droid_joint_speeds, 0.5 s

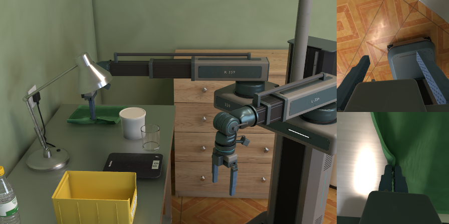R joints 45 163 159 1 -90 1, 564 -677 37, 0 1 -100, -72 -69 -1, 3. L joints -7 52 26 0 -90 0, 526 111 37, 0 0 -100, -13 -99 0, 80. Torso joints 686. Camera 1428 889 873, -59 -69 -42, -76 65 -2

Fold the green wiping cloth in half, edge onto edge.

[0.08, 0.000, 0.000, 0.00, 0.00, -0.08, 1.00, 0.00, 0.000, 0.000, 0.00, 0.00, 0.00, 0.00, 0.000]
